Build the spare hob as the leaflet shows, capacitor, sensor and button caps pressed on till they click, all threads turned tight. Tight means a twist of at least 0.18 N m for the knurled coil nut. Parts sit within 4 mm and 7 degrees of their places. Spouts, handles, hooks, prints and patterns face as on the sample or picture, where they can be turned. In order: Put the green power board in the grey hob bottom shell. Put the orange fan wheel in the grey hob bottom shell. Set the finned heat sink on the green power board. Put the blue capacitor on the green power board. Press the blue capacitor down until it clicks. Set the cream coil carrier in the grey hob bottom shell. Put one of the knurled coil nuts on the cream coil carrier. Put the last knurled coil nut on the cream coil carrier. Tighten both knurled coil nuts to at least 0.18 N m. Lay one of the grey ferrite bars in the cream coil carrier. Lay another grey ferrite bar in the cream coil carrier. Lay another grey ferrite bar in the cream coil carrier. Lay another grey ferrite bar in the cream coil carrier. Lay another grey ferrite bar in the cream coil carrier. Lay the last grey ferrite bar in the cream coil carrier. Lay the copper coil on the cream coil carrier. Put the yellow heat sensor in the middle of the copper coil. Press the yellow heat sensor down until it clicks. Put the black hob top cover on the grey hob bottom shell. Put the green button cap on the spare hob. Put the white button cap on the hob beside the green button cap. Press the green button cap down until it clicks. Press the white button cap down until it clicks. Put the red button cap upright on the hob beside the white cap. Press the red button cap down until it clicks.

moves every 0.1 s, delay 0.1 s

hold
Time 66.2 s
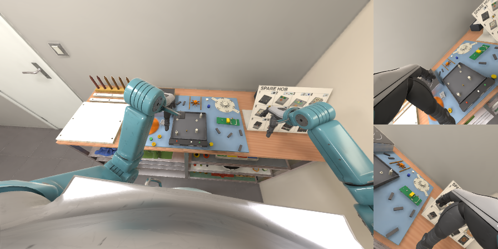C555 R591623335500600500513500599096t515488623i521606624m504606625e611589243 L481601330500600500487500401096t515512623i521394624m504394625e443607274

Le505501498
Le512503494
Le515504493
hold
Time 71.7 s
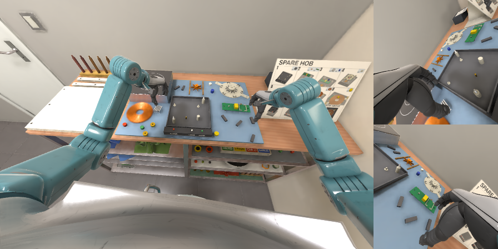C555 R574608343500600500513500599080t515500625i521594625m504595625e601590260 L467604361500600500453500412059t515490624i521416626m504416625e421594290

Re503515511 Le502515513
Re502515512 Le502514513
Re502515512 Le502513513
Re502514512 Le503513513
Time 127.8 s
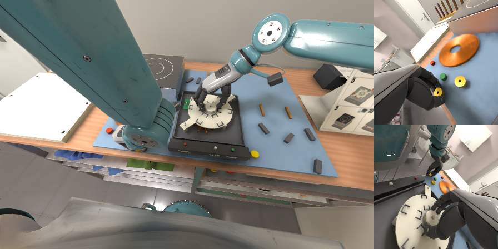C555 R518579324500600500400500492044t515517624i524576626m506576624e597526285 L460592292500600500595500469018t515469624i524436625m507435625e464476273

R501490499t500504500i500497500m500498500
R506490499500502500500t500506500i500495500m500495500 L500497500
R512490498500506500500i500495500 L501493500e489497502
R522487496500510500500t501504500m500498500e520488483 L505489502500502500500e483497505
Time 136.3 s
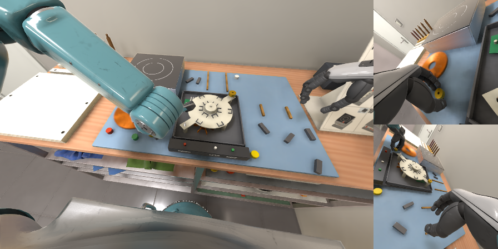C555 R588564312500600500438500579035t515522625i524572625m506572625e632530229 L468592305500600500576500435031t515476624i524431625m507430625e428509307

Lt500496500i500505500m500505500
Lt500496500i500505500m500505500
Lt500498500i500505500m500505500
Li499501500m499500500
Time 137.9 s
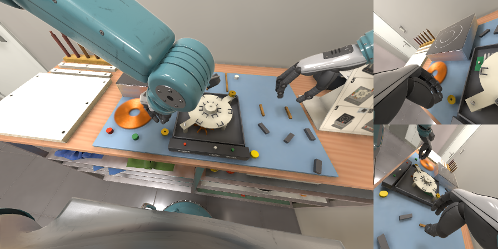C555 R573564320500600500411500545035t515522625i524572625m506572625e626524249 L481574306500600500576500435000t516458621i522445624m506443623e437496301

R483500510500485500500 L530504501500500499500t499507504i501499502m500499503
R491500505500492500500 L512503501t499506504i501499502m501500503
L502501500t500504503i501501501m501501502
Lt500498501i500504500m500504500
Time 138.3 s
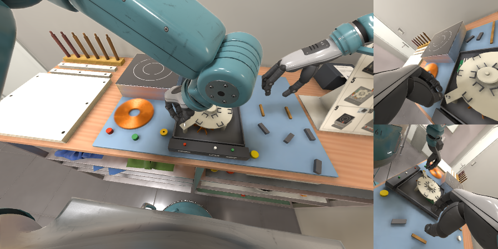C555 R566564325500600500403500525035t515522625i524572625m506572625e621522258 L494574307500600500576500435001t515461623i523444625m506444625e449498301

Lt500495500i500505500m500505500
R500500500500500500500 Lt500498500i499500500m500501500
R498500501500498500500 L498501500500502500500t500502500i500496500m500497500
R495501503500496500500 L495503500500504500500t500511500i501489500m500489500
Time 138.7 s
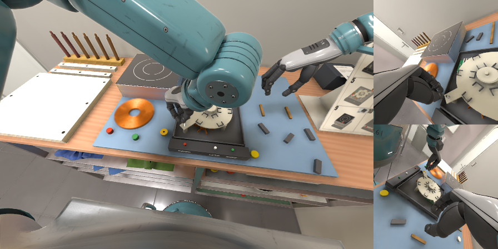C555 R566564325500600500403500525035t515522625i524572625m506572625e621522258 L494574307500600500576500435000t515459625i524448625m507448626e449498301

R489502506500492500500 L490505500500509500500t500517500i501483500m500483500
R484502509500487500500 L485506500500513500500t500517500i500484500m500484500
R481502512500484500500 L481506499500516500500
R480501513500483500500 L480505499500517500500
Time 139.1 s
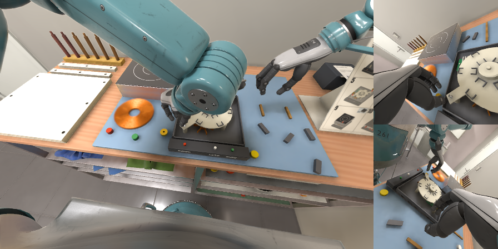C555 R562565327500600500401500513035t515522625i524572625m506572625e617522264 L490576307501600500567500426025t515473625i524432625m507432625e444498302

R480501512500482500500 L481507499500518500500i500499500
R479501512500482500500 L484510500500518501500
R480503512500483500500e472500526 L487513500500517501500
R481505512500483500500e471499523 L489515500500516500500
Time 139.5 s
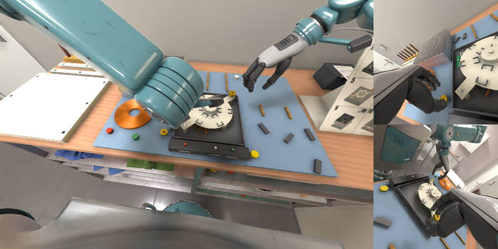C555 R554565332500600500401500487035t515522625i524572625m506572625e608523276 L483579306500600500546500411035t515478624i524428625m507428625e433499302

R482508511500483500500 L491514499500513500500
R483510510500483500500 L495510499500509500500
R485512509501483500500 L498505500500505500500
R486514509501483500500
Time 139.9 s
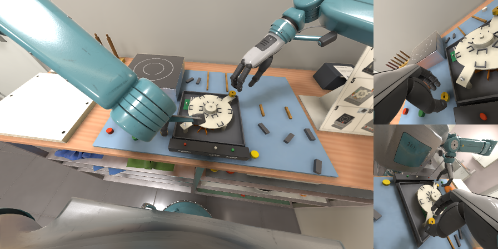C555 R546568337500600499407500463035t515522625i524572625m506572625e595525286 L479585306500600500528500404035t515478624i524428625m507428625e426502303

R489512507500487500500
R492508504500491500500 L500500500
R496504502 L500500500500500500500
hold
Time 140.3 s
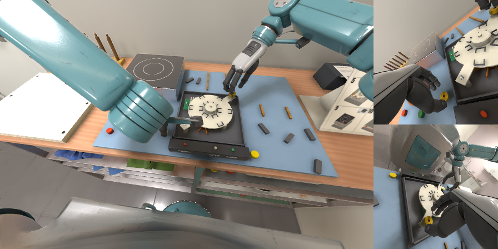C555 R541573340500600500416499445035t515522625i524572625m506572625e584528292 L479585306500600500526500403035t515478625i524428625m507428625e426502303

hold
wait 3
L499500501
hold
hold
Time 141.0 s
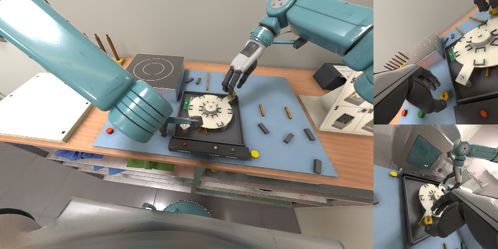C555 R540574340500600500417500445035t515522625i524572625m506572625e584528292 L478585306500600500526500403035t515478625i524428625m507428625e425502304

hold
L500508500
L499515500
R500501500 L499517499
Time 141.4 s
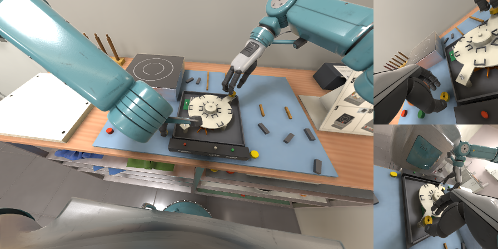C555 R540573340500600500417500445035t515522625i524572625m506572625e584528292 L478586307500600500526500403035t515478624i524428625m507428625e426503304

L500514499t500496500i500503500m500503500e506507505
L500508500t500494500i500505500m500505500e504503502
L500503500m500505500e501501501
Lt500495500i500505500m500505500
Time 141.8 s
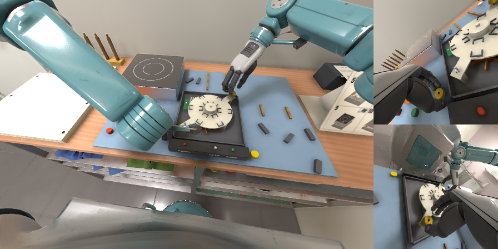C555 R540574340500600500417500445035t515522625i524572625m506572625e584528292 L478592306500600500526500403030t515476625i524430625m507430625e428506306

L500500500t500495500i500505500m500505500
Lt500495500i500505500m500505500
Lt500500499i500503500m500503500
Lt501494498i499502499m500502499
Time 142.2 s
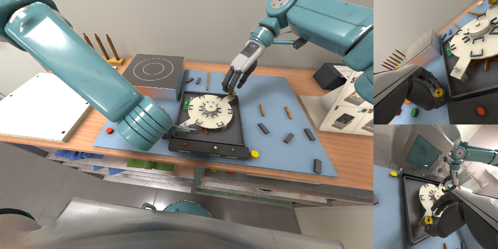C555 R541574340500600500417500445035t515522625i524572625m506572625e584528292 L478592306500600500526500403021t515472625i524435626m507436626e428506306

Lt501488496i499504498m499504497
Lt502482495i499506498m499506497
L500497500t502484496i499507498
L500493500t501486496
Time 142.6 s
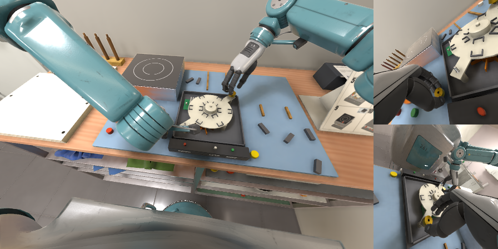C555 R540574340500600500417500445035t515522625i524572625m506572625e584528292 L478592306500600500526500403019t515470624i524436625m506437625e428506306

L502487500i499508498
L505481500
L511470501
L519462501e504476487
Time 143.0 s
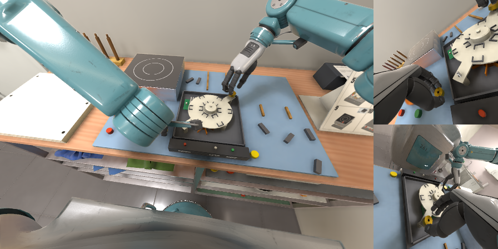C555 R540574340500600500417500445035t515522625i524572625m506572625e584528292 L479587306500600500526500403018t515469624i524435625m506436625e427503304

L530467500e519480490
L538480500e531489496
L534494501e531498501
L523503501e522501502
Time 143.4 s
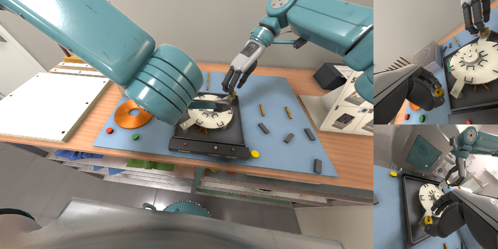C555 R540573340500600500417500445035t515522625i524572625m506572625e584528292 L491574306500600500526500403018t515469624i524435625m506436625e434496301

L510504500
hold
hold
L500502500500500499500
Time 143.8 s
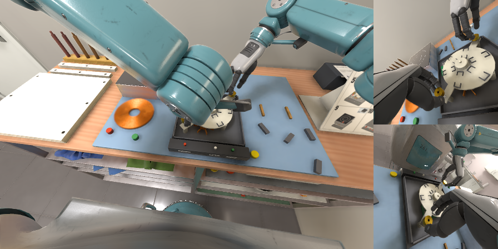C555 R540574340500600500417500445035t515522625i524572625m506572625e584528292 L497575307500600500526500403018t515469624i524435625m506436625e440496301

L501503500
L501504500
L500503500t502487496i498509497
L500503500
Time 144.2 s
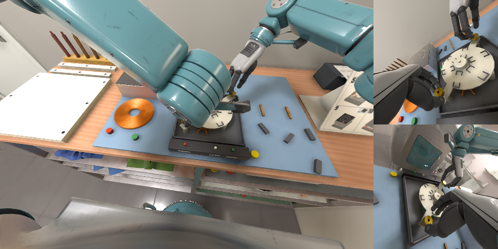C555 R540574340500600500417500445035t515522625i524572625m506572625e584528292 L497576307500600500526500403018t515469624i524435625m506436625e440497301

L500503500
L500504500
L500505500
L500506500t502491498i499506499m501504499
